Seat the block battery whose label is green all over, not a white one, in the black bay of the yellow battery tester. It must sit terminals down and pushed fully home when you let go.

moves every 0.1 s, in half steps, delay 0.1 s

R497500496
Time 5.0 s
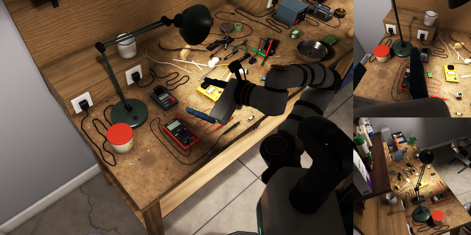C551 R521653412427529562552465578096e612656414

R497496496
R499486496e497490504
R499474496e493480509
R497464496e493468507
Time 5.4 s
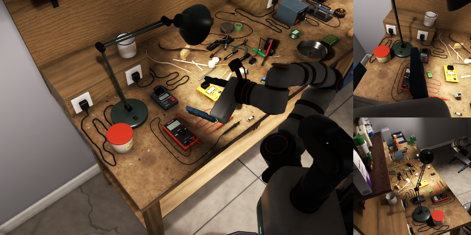C551 R521651412427529562552465578096e612655413

R497456496e500456498
R497446496e510446487
R497448496e505450491
R497456496e498460502
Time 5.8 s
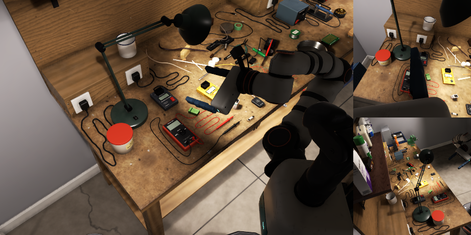C551 R521640412427529562552465578096e613645411

R496460497e497464506
R496460497e498464502
R499462496e497464504
R499460496e497464506
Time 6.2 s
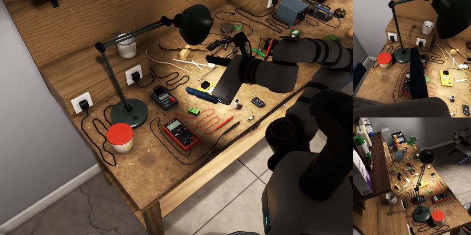C551 R520631412427529562552465578096e614635411

R497460496e497462504
R497460496e497462504
R497462496e495464507
R497460496e495464507
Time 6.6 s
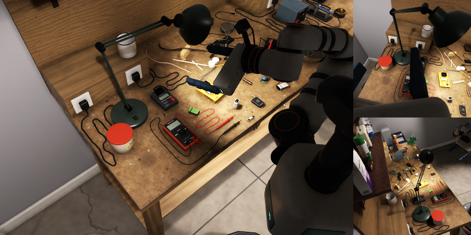C551 R521622412427529562552465578096e614626411

R496458497e497462506
R499458496e498462502
R499462496e495464505
R497468496e488472517
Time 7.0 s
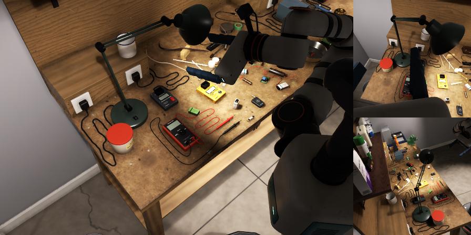C551 R521613412427529562552465578096e614617411

R497480496e483484524
R496492497
hold
hold
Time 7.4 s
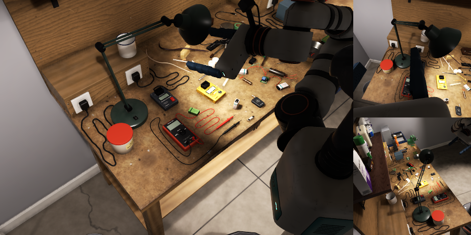C551 R521610412427529562552465578096e611613414

hold
hold
hold
R488500496500498498500
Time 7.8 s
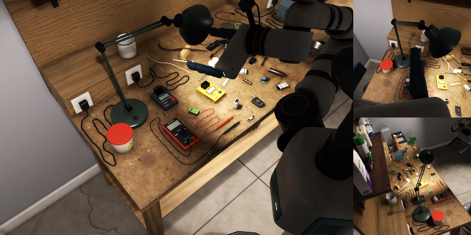C551 R521610412427529562552465578096e611613414

R472508496500496498500
R450518495501490496500
R428530495501486494500
R410548496497482492500
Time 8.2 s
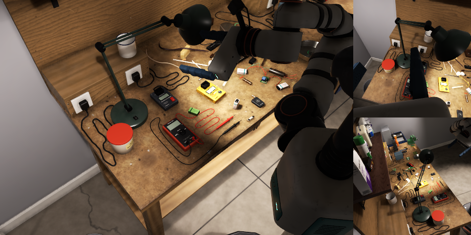C551 R513613412424531558547464581096e607612417

R400568491493480491500
R397590486491480491500e401554549
R402608481487482490500e404576542
R412624478483484492500e413588531
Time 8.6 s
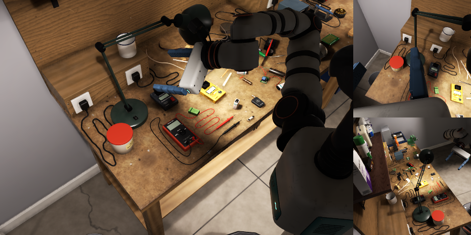C551 R492631412420539545533466588096e588619427

R428634476481488491500e431596515
R449634475479494491500e453598506
R467626475481498491500
R483612480483500492500
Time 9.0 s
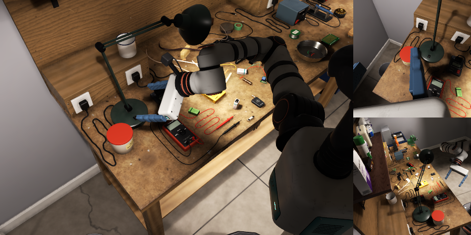C551 R478660408420549534526477594096e572641432

R494590483487500492500
R500560488491500495500
R501528492
R501508496498500498500
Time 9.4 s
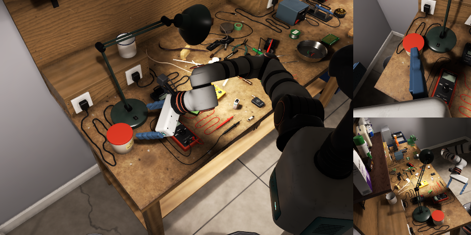C551 R476677406422555531526484595096e570655429

R501500496
hold
hold
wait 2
R499498494
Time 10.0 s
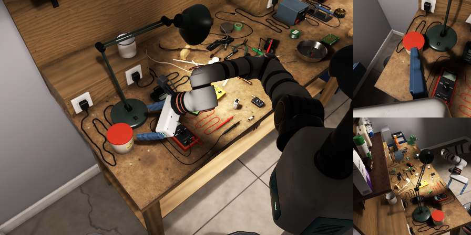C551 R476678406423556530526484595096e570655429

hold
hold
hold
R490532497494498497460
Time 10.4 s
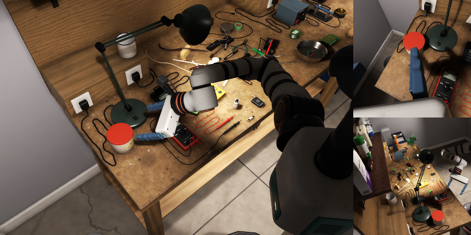C551 R476678405423556530526484595096e570656429

R480566499489494494460
R477586503485492494460
R479598509483492492500
R485600520479490491460
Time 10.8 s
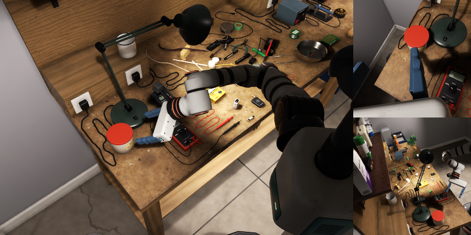C551 R473690406424561523522490597078e571664427

R492596531475490493479
R503582551473494494500
R515566569472500496500
R525546582475510503500
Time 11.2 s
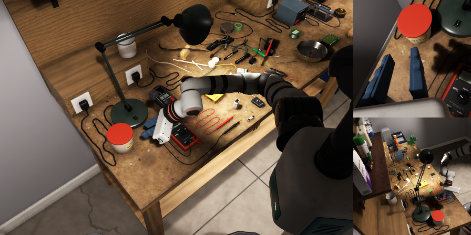C551 R471711414427568507516507598035e575668425

R532532591481518508500
R538526596490524511500
R540524592498528514500
R539520574506526515500
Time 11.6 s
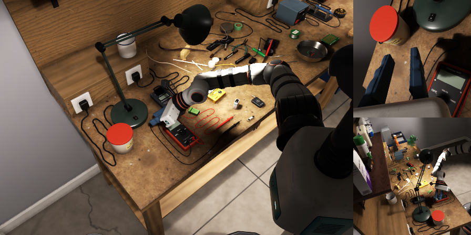C551 R478720434425566506527523594035e581659428

R535516553512520514500
R535514543513516512500
R546518546515518510500
R568524551521520513500
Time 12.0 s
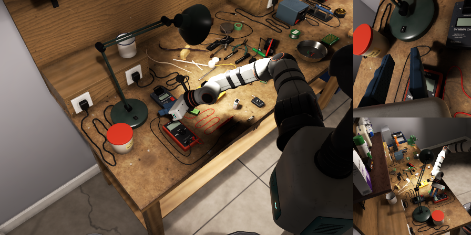C551 R486724448421557522539521590035e583654429

R585528547522518513500
R594528537521514511500
R596530525520508505500
R593532512516502500500
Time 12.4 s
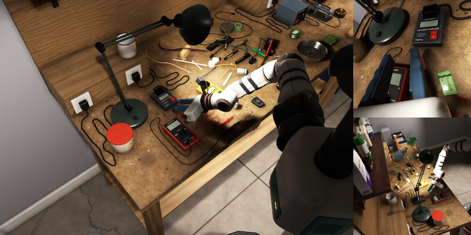C551 R504730459420545540549512586035e589654428

R584530503510500497500
R569528499509498493500
R547520496505496493500
R521510495
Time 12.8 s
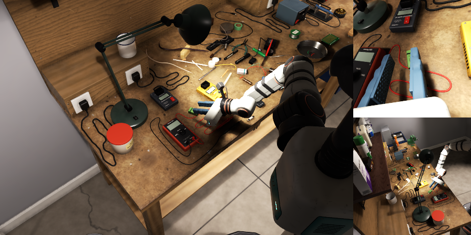C551 R523736461420542544549502587035e595655426

R503502496500500498500
hold
hold
R490508501
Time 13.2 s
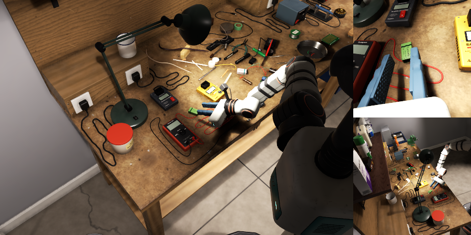C551 R525738461421543543548501588035e596655426

R483518504
R481522508500500502500
R481522508
R481518506
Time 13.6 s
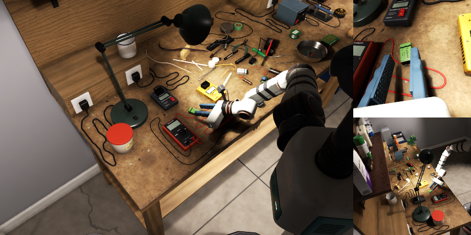C551 R522741462420542543548501588035e597662423

R486514502
R488512500
R490510499
hold
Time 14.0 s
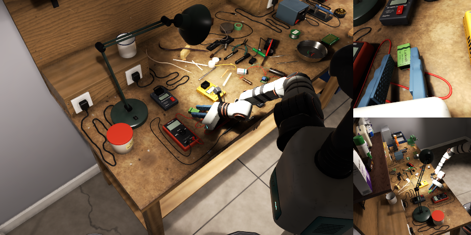C551 R519745464420542543548501588035e596668420

R497500496
hold
hold
R500496498500500500465
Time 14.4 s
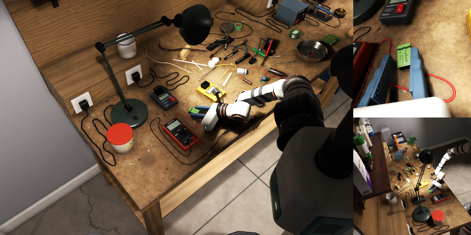C551 R518746464420542543548501588035e596669420

hold
R499498496
hold
hold
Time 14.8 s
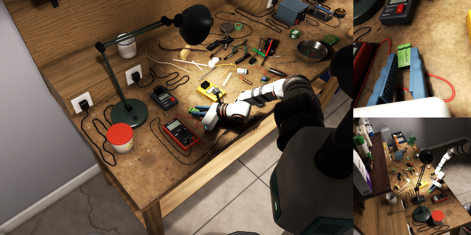C551 R518746464420542543548501588025e596669420

hold
R496466503490506513500
R490434511478512525500
R483432524466522532500
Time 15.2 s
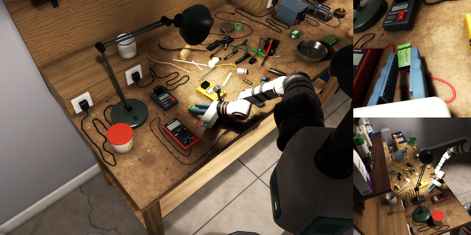C551 R518741465419540543551510586025e596667421

R477440539457534537500
R475456549451542534500
R479472552446544529500
R483484550444544525500
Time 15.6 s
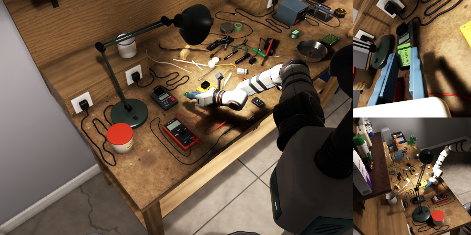C551 R513730474422537551563550559025e592658426

R486492549445542519500
R490496545445542517500
R493498539445544517500
R497498536448544515500
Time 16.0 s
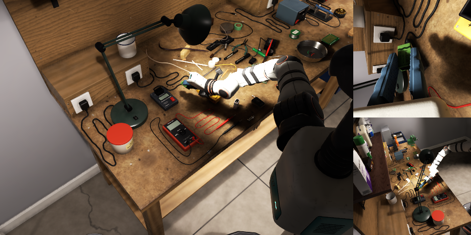C551 R511729485434549556565576510025e588656428

R502498533450544514500e482504502
R507496527450546514500e479498503
R511494524452548514500e481496504
R514494518452550512500
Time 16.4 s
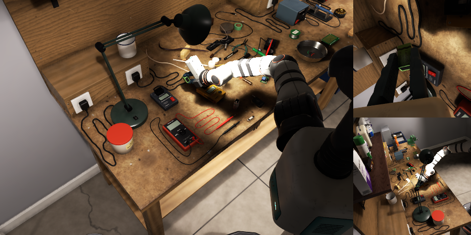C551 R511729493446565554550576458025e584656429

R519494513452552512500
R521490509454552512500
R524488505456552512500
R528488500458554511500
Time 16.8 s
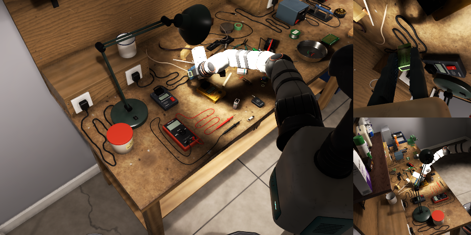C551 R515728496459579546518556419025e581656429

R531490496458554511500
R533490492458556511500
R536494489459558509500
R541500483463558507500
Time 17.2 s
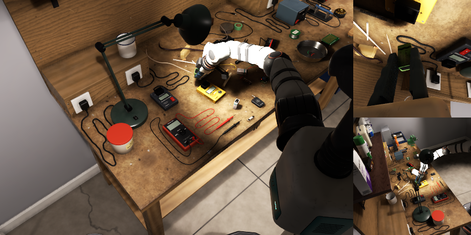C551 R522727496469589533475526407025e579654430

R539506479467558506500
R530512484475552507500
R518514486483544508500
R507508491491526505500
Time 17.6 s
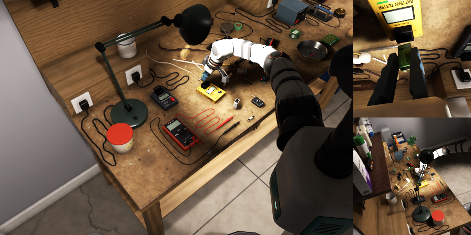C551 R529729493475594524437502423025e579654430

hold
R503498494
hold
hold
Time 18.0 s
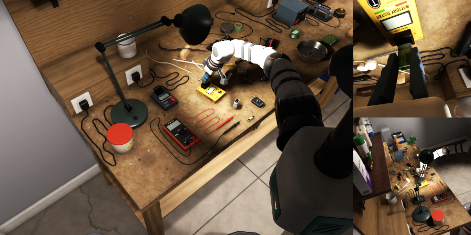C551 R529730493476594523431500428025e579655429

hold
hold
R501496494
R503496492
hold
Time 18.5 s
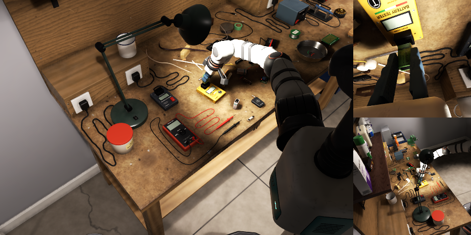C551 R529730493476594523431500427025e579654430

hold
hold
R501498496502500502500
R501500496503500504500
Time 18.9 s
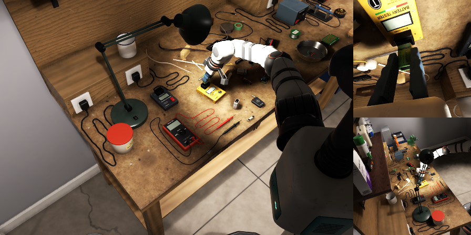C551 R529730493475594523431500427025e579654430

R503502496505500505500
R503506496
R503506496502500502500
R501506496
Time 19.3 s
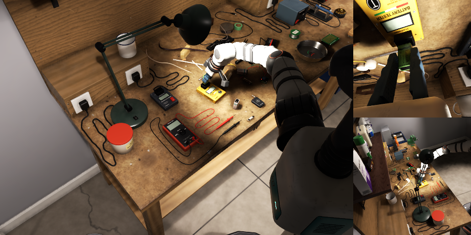C551 R530732493473593525431500427025e581653430

R501508496
R501510494
R501506494
hold
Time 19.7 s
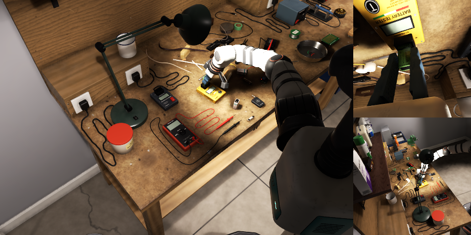C551 R530734493472593526431499427025e580657429

hold
hold
R501502496
R501510496
R501512496
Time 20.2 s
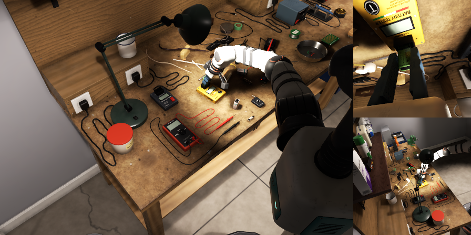C551 R530735493472593526431500427025e580658429

R501510494
R501506494
R501502496
hold
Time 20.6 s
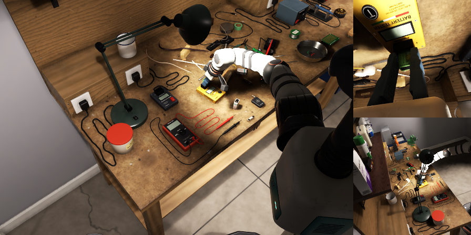C551 R530737493472593526431500427025e579661428

hold
hold
R501500496500500500513
hold
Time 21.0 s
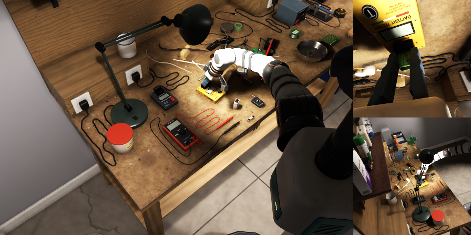C551 R530737493472592526431500427025e579661428

hold
R501498496
hold
R499496494
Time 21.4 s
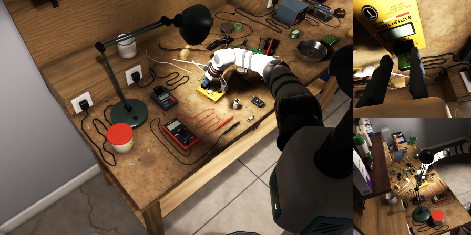C551 R530737493472593526431500427038e579661428

R499494492
R499482492503496494500
R499468492503492490500
R501452490496496485500
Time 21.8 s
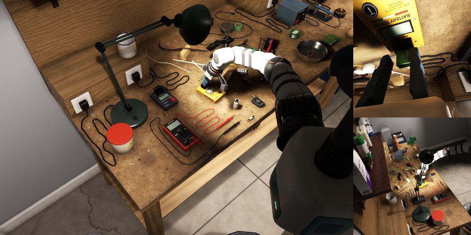C551 R529735492474593527433502426038e580658428

R508438487486500482500
R508424487480504483500
R508414489480506485500e477476505
R508422489483504490500e483484504
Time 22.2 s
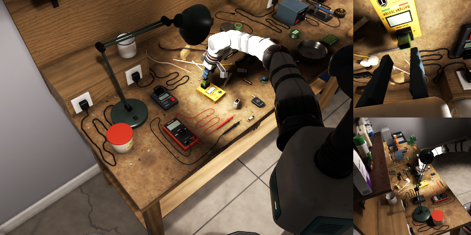C551 R530721491486597517432503426038e577648431

R508440489487502494500e490490501
R508466489492502497500
hold
hold
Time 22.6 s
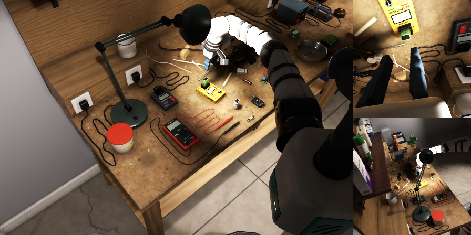C551 R530710490490599510431500428038e574645432

hold
hold
hold
hold
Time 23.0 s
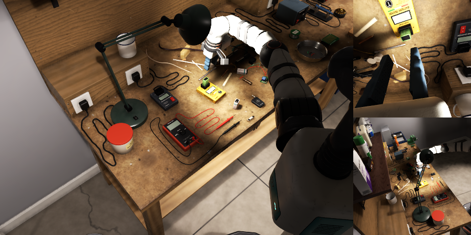C551 R531710490490599509431500428038e574645432

hold
hold
hold
hold
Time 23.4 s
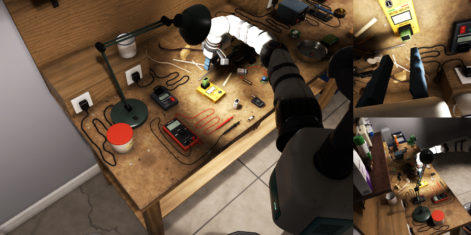C551 R531710490490599509431500428038e574645432

done
